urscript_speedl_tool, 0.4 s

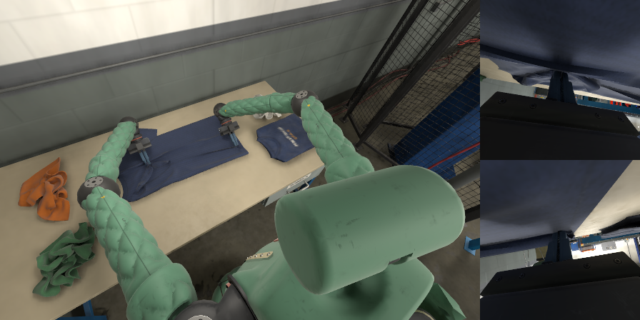R 65 1007 808, 46 57 -68, 83 0 56, 2. L -400 1000 642, 39 71 -59, 83 0 55, 3. Base. Camera 1828, 7 82 57, 100 -9 0

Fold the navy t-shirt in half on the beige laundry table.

speedl(in_tool([0.002, 0.001, 0.000, 0.01, 0.00, 0.00]), a=5) # right
rq_move(218) # right
speedl(in_tool([0.007, -0.001, 0.005, 0.00, -0.01, 0.00]), a=5) # left
rq_move(218) # left
set_base([0.000, 0.000, 0.000])
